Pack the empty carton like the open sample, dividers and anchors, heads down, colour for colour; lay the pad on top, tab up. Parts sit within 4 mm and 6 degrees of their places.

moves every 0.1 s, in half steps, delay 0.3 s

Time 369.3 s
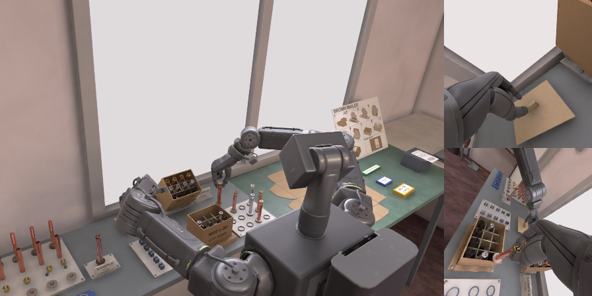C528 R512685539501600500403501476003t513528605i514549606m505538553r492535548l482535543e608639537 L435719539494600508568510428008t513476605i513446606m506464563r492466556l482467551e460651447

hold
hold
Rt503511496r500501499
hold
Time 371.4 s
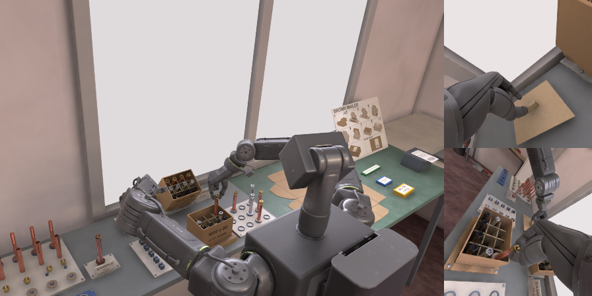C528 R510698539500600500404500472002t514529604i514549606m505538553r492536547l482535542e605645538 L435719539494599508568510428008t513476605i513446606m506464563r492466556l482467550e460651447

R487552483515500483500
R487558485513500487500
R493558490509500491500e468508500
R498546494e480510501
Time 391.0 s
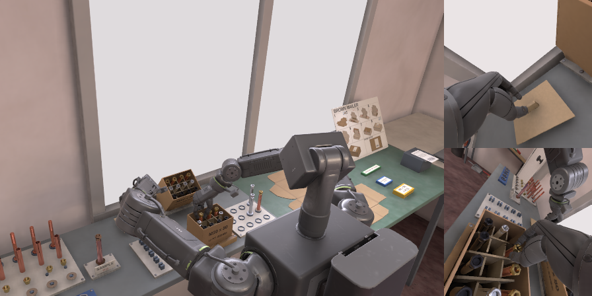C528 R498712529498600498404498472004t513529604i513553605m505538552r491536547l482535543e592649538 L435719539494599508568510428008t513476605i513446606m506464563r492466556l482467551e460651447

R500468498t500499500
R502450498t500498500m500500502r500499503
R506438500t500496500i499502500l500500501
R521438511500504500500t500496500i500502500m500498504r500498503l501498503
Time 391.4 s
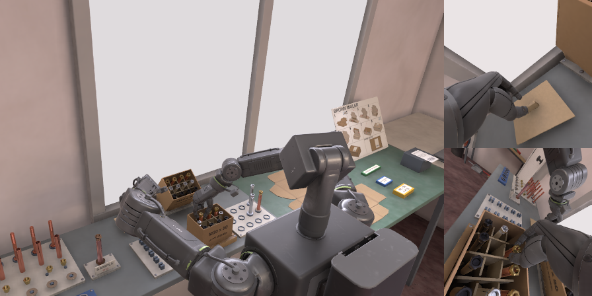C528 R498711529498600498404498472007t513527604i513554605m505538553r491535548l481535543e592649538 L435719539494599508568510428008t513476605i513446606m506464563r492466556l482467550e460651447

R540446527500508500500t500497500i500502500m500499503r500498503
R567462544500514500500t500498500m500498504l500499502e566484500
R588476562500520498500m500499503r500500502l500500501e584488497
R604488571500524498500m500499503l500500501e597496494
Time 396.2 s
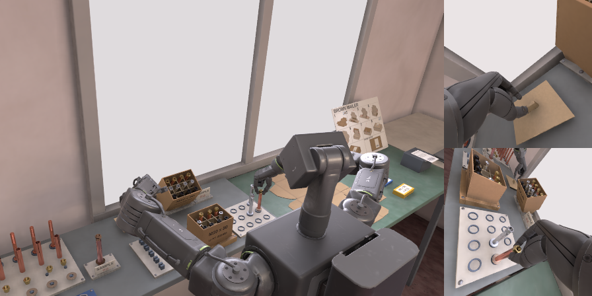C528 R554708569500600500401500512002t513529604i513550605m506537558r492534552l482533547e639652529 L435719539494600508568510428008t513476605i513446606m506464563r492466556l482467550e460651447

R458404465
R435430450
R414462435m500500498r500501498l500501499e451466519
R398484426e439466522
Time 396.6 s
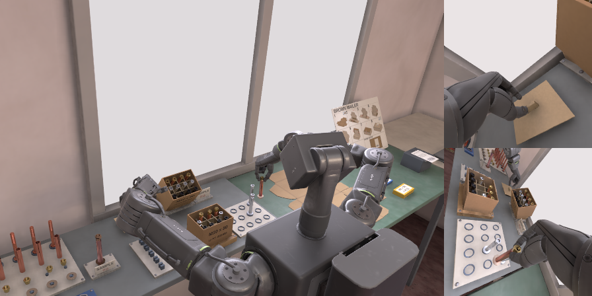C528 R553691568500600500401500512002t513529604i513550605m506537556r492534550l482534545e639647528 L435719539494599508568510428008t513476605i513446606m506464563r492466556l482467550e460651447

R391496419e428466524
R389500417e418468523
R389502415e413470521
R389502415e405468516
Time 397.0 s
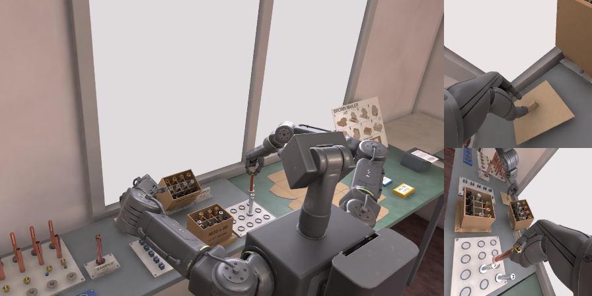C528 R540683559500600500401500512002t513529604i513550605m506537554r492534548l482535543e633642531 L435719539494599508568510428008t513476605i513446606m506464563r492466556l482467550e460651447

R389502415e399470512
R389502417e393470507
R391502419e390474501
R397502421e392476495
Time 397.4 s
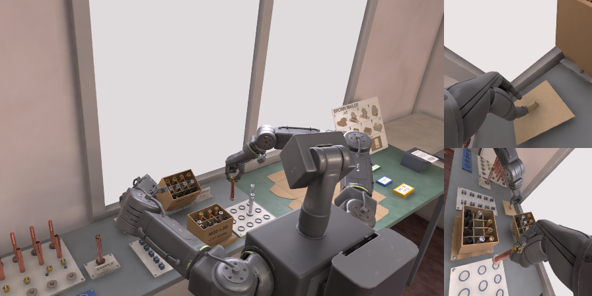C528 R522683546501600500401501512002t513529604i513550605m506537553r492534548l482535543e619636534 L435719539494599508568510428008t513476605i513446606m506464563r492466556l482467550e460651448

R410502430
R425500443
R448500459
R466500472
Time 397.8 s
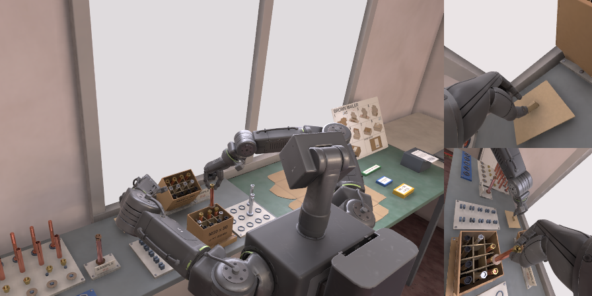C528 R504684533501600500401501512002t513529604i513550605m506537553r492534548l482535543e601631535 L435719539494599508568510428008t513476605i513446606m506464563r492466556l482467550e460651447

R481498485
R491498491
hold
R500498496
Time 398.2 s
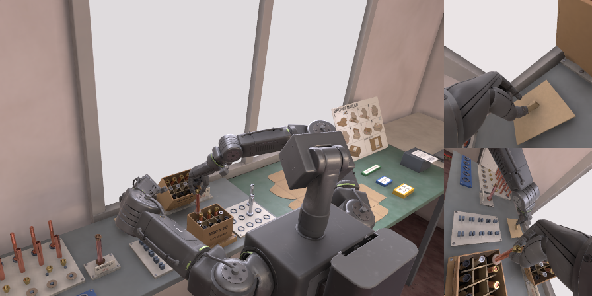C528 R493684525501600500401501512002t513529604i513550605m506537553r492534548l482535543e590630533 L435719539494599508568510428008t513476605i513446606m506464563r492466556l482467550e460651447

hold
hold
hold
R500510498
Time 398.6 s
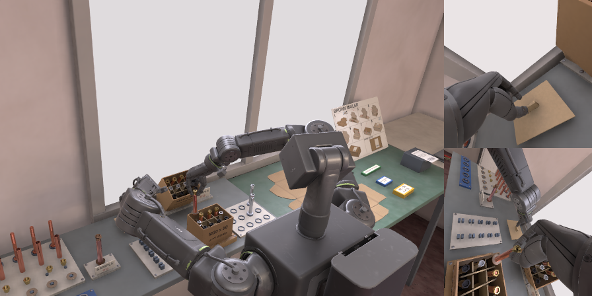C528 R491684524500600500401500512002t513529604i513550605m506537553r492534548l482535543e588630533 L435719539494599508568510428008t513476605i513446606m506464563r492466556l482467550e460651447

R500522500
R496538500
R494548500t502508498i502491497m500501499r500501499
R494548500e484518503
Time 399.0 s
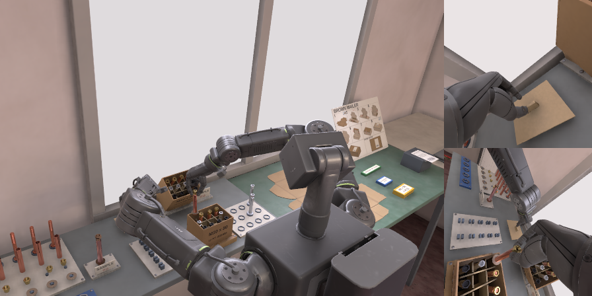C528 R491685524500600500401500512002t513529604i513550605m506537553r492534548l482535543e588630533 L435719539494599508568510428008t513476605i513446606m506464563r492466556l482467550e460651447

R496544498
R498532498
R500524498
R502514498
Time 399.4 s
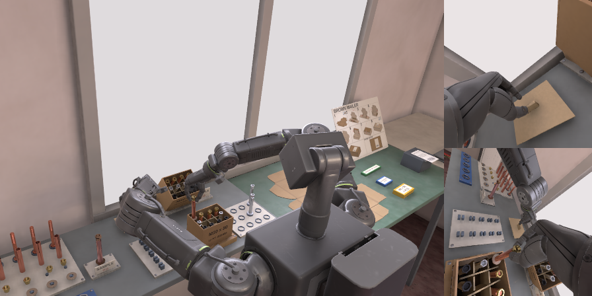C528 R490692524500600500401500512002t513529604i514550605m506538553r492535547l482535543e586633534 L435719539494599508568510428008t513476605i513446606m506464563r492466556l482467551e460651447

hold
hold
hold
hold
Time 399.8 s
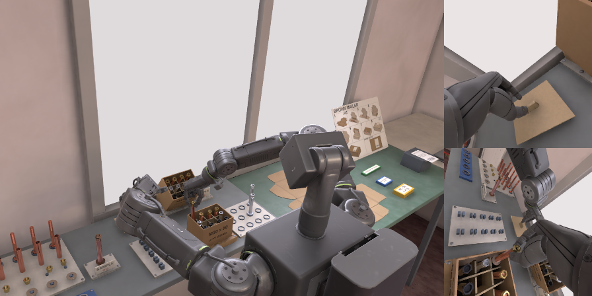C528 R490697524500600500401500512003t513529604i514550605m506538552r492535547l482535543e585635534 L435719539494599508568510428008t513476605i513446606m506464563r492466556l482467550e460651447

R506506498502500506500
R510518499501500512500
R520536497503500522500
R524552495502500526500
R522560495503500524500e533552516
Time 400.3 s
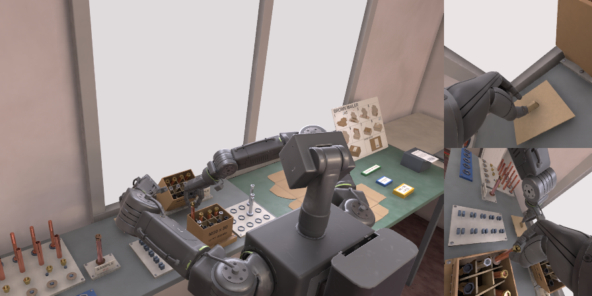C528 R490697524500600500401500512003t513529604i514550605m506538552r492535547l482535543e586635534 L435719539494599508568510428008t513476605i513446606m506464563r492466556l482467550e460651447

R514560495
R506548496
R502534496500500502500t501506498i501493497r500501500
Rt500502499i500498499r500501500
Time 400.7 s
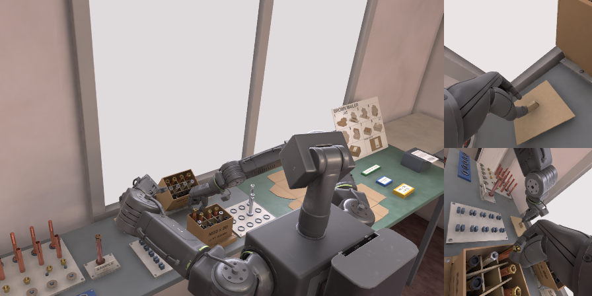C528 R493705524487599502402487512003t513529604i514550605m506538552r492535547l482535543e592641537 L435719539494599508568510428008t513476605i513446606m506464563r492466556l482467550e460651447

R502506498t500499500i500501500r500499500
Rt500499500i500502500r500499500
Rt500498500i500502500
Ri500502500
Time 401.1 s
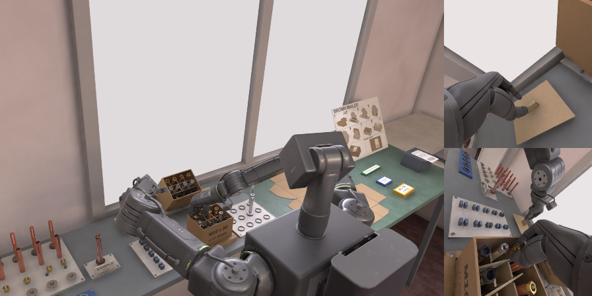C528 R493712524484599502402484512003t513528604i514550605m506538552r492536547l482535543e592646538 L435719539494600508568510428008t513476605i513446606m506464563r492466556l482467550e460651447

R500498496
R496490498i499503501
R494478498
R492460498i500503501
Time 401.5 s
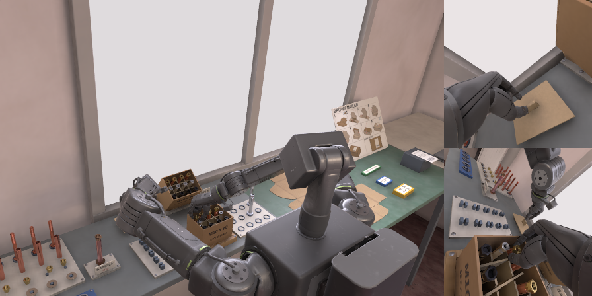C528 R494712524484599501402484512006t513526604i514551605m506538552r492535547l482535543e593647538 L435719539494599508568510428008t513476605i513446606m506464563r492466556l482467550e460651447

R496446498t500498500i500505500
R506440504t500497500i500505500m500499504r500499502l500500502
R521444513500500498500m500499505r500499505l500499503
R548454533500500496500t500498501i500501500m500500505r500499504l501497504e548462495
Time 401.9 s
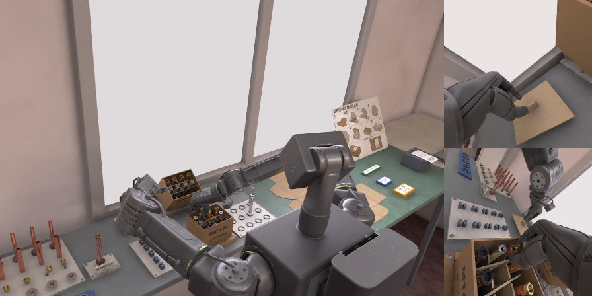C528 R493709524484599502402484512007t513526604i513553606m506538552r492535547l482535543e592645537 L435719539494599508568510428008t513476605i513446606m506464563r492466556l482467550e460651447

R573466551498500492500i499500500m499500505l501498504e566466494
R594478566499500490500m499500505r500500502l500500503
R604488571499500490500t500499500m500500502l500500502
R608492573499500490500m500500502r500500502
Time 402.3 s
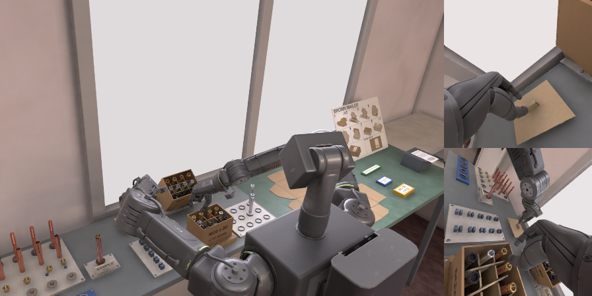C528 R495700526484599502402484512012t513523604i513558606m506537557r492534551l482534546e596639536 L435719539494599508568510428008t513476605i513446606m506464563r492466556l482467551e460651447

R610496575499500488500r500500502l500500501
R610496575499500488500e589518485
R610498575501500488500r500500502
R608500575501500490500
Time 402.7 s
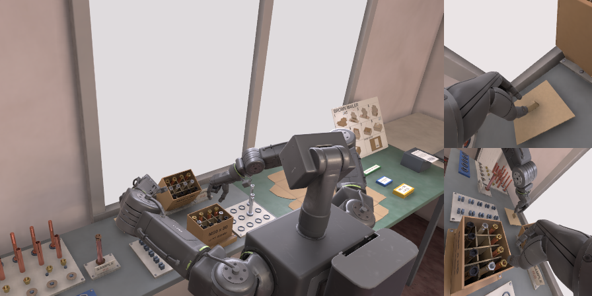C528 R512697538489599501401489512013t513522605i513558606m505537561r492534553l482533549e612637536 L435719539494599508568510428008t513476605i513446606m506464563r492466556l482467550e460651447

R604506573501500490500
R592514564498502492500
R577520551498502492500
R554520535
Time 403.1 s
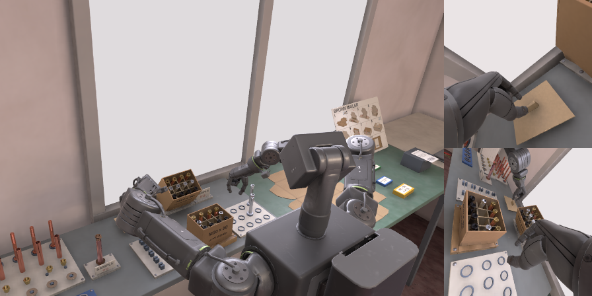C528 R530697551495600501401495512013t513521605i513558606m505537562r492534555l482533550e627641533 L435719539494599508568510428008t513476605i513446606m506464563r492466556l482467550e460651447

R533516522
R517508509
hold
R502500498
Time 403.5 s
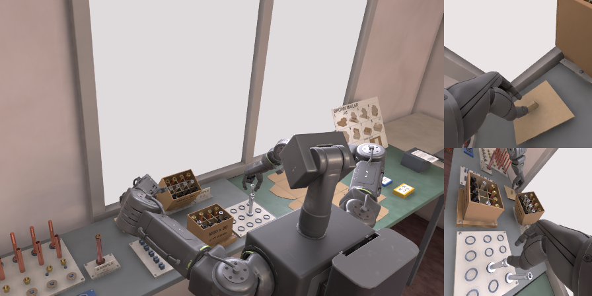C528 R544700560499600500401499513013t513521605i513558606m505537562r492534556l482533550e635646530 L435719539494599508568510428008t513476605i513446606m506464563r492466556l482467550e460651447

hold
hold
R498510498502498500500
R498522498e488496505
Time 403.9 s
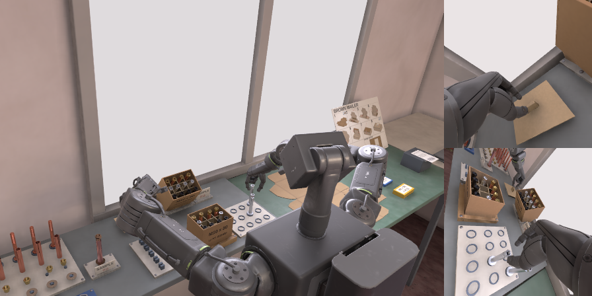C528 R546701562500600500401500513013t513521605i513558606m505537562r492534556l482533550e636647530 L435719539494599508568510428008t513476605i513446606m506464563r492466556l482467550e460651447

R498536498e490502505
R498542498
R498538498
R500530498
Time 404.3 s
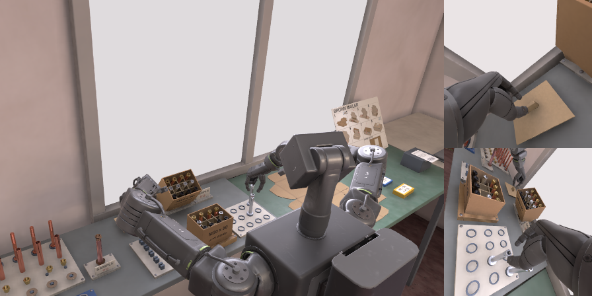C528 R546703562500600500401500512013t513521605i513558606m505537562r492534556l482533550e636647530 L435719539494599508568510428008t513476605i513446606m506464563r492466556l482467550e460651448

R500516498
hold
hold
R500500496500500498500t500504500i500496500
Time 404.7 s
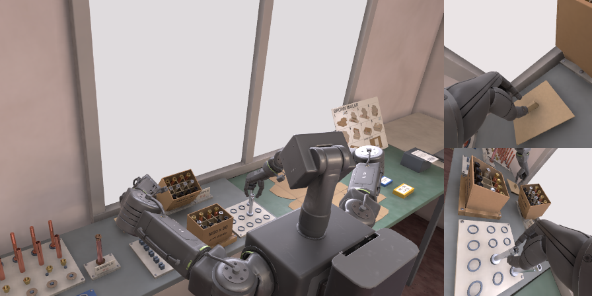C528 R545709562500600500401500512013t513521605i513558606m505537562r492534556l482533550e635648531 L435719539494599508568510428008t513476605i513446606m506464563r492466556l482467550e460651448

Rt500506500i501494500
Ri501493500
Rt500505500i501493500
Rt500505500i500493500
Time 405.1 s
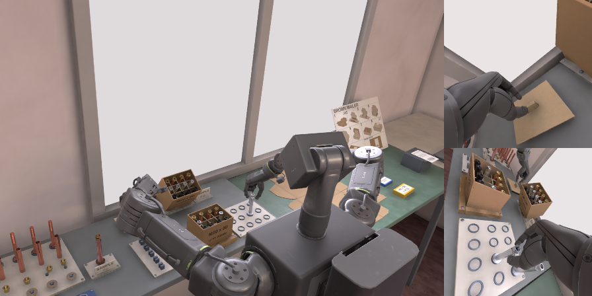C528 R546710562500600500401500512012t513522605i513557606m505537562r492534556l482533550e634648531 L435719539494599508568510428008t513476605i513446606m506464563r492466556l482467550e460651447

Rt500502499i500497499
Rt500506498i501493497m500500499r500500499
Rt501511496i502490496m500500497r500500497l501500498
R498494498
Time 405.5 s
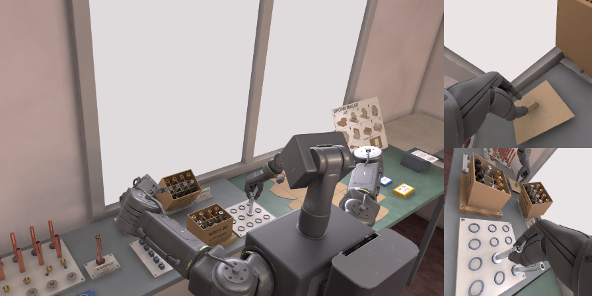C528 R546711562500600500401500512004t513527605i513550607m505537562r492534556l482533550e634648531 L435719539494599508568510428008t513476605i513446606m506464563r492466556l482467550e460651447

R498482498t501511497i501490497m500500497r500500497l501500498
R498464498m500500497l500500498
R500432496r500500498l500500498
R500404494i502489496m500500497r500500498l500500498
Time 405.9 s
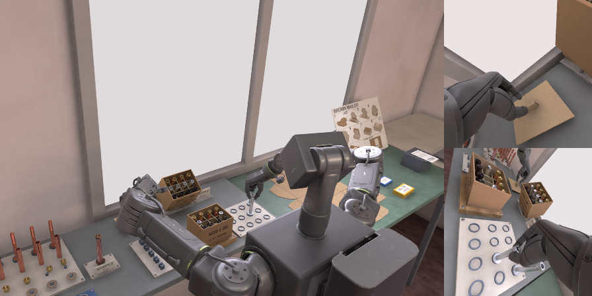C528 R546711562500600500401500512002t513528604i514549606m505537560r492534553l482533548e634648531 L435719539494599508568510428008t513476605i513446606m506464563r492466556l482467550e460651448

R493386490e504466492
R483386481m500500498r500500498l500501498e492464498
R464404464m500500498r500500498e478460503
R447428447e470462506
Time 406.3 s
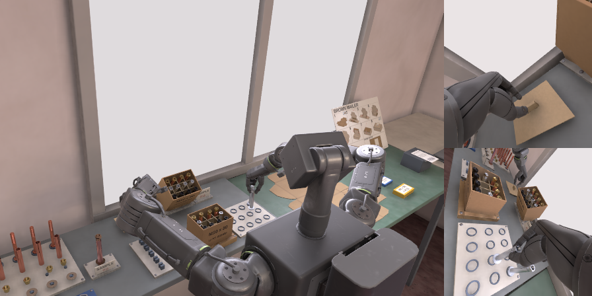C528 R545702562500600500401500512002t513528605i513549606m505537557r492533551l482533546e635646530 L435719539494599508568510428008t513476605i513446606m506464563r492466556l482467550e460651447

R428460429e453462511
R415482417m500501498r499501499l500501499e441462514
R407498410e429464516
R404502406e421464515
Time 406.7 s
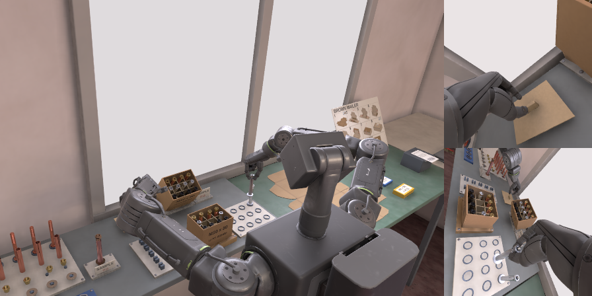C528 R541685558500600500401500512003t513528605i513549606m505537554r492533549l482534544e633640530 L435719539494599508568510428008t513476605i513446606m506464563r492466556l482467550e460651447

R406504408e415466513
R411504412r500501499e413462507
R425504423
R440504436
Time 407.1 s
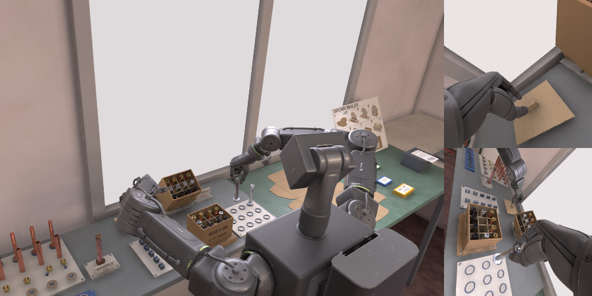C528 R526684544501600501401501512003t513528605i513549606m505538552r491534548l482535543e623634532 L435719539494599508568510428008t513476605i513446606m506464563r492466556l482467550e460651447

R457502455
R472500470
R485498483500500502500
R493498490
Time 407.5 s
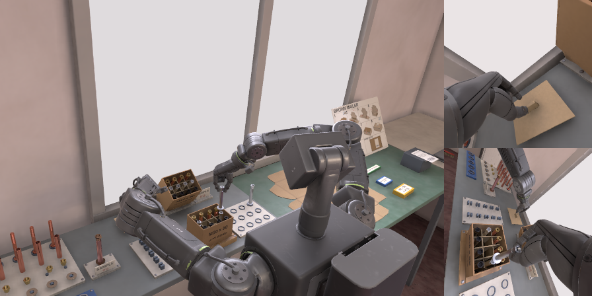C528 R513685531501600501401501512003t513528605i513549606m505538552r492535547l482535543e609628533 L435719539494600508568510428008t513476605i513446606m506464563r492466556l482467550e460651447

hold
hold
hold
R502510498
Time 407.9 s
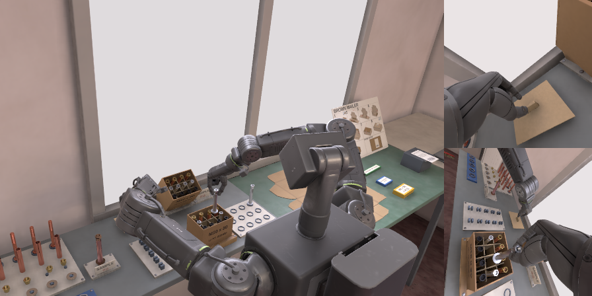C528 R509685528501600501401500512003t513528605i513549606m505538552r492535547l482535543e605627533 L435719539494599508568510428008t513476605i513446606m506464563r492466556l482467550e460651447

R502522496
R504536496
R502544496
R502546498e490518507
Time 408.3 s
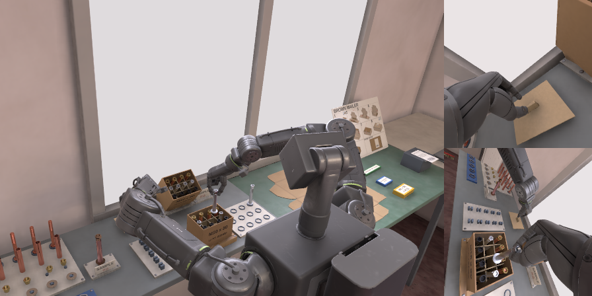C528 R509685528500600501401500512003t513528605i513549606m505538552r492535547l482535543e605627533 L435719539494599508568510428008t513476605i513446606m506464563r492466556l482467550e460651447

R500542498e488512505
R500532498
R500524496
hold
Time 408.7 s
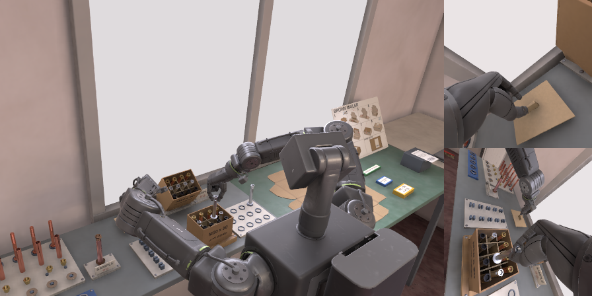C528 R509692527500600501401500512003t513528605i513549606m505538552r492535547l482535543e604630534 L435719539494599508568510428008t513476605i513446606m506464563r492466556l482467550e460651447

hold
R502500498
hold
hold
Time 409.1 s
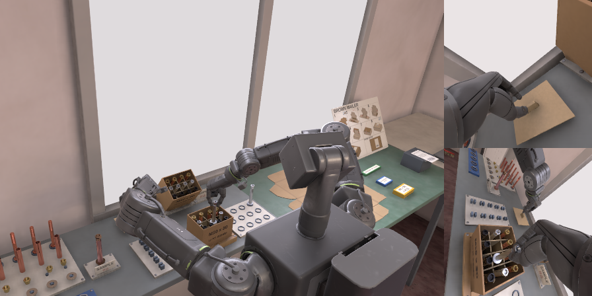C528 R509697527500600500401500512003t513528605i513549606m505538552r492535547l482535543e603631534 L435719539494599508568510428008t513476605i513446606m506464563r492466556l482467550e460651447

hold
R500508498
R500522498
R500544500498500498500
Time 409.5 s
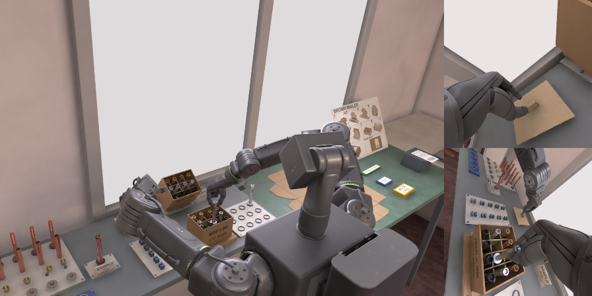C528 R509697527500600501401500512003t513528605i513549606m505538552r492535547l482535543e603631534 L435719539494599508568510428008t513476605i513446606m506464563r492466556l482467550e460651447

R500558500
R500562500
R500556498e484526507
R502542498e488520505
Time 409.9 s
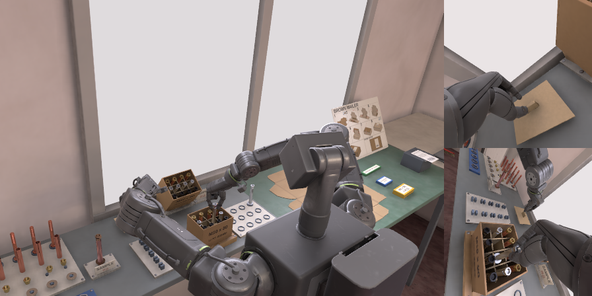C528 R509700528501600500401501512003t513528605i513549606m505538552r492535547l482535543e602633535 L435719539494599508568510428008t513476605i513446606m506464563r492466556l482467550e460651447

R502528498t501508498i501493498r500501500e492514503
R500514498t500503499i500498499e492508502
Rt500499500i500501500r500499500
Ri500501500r500499500
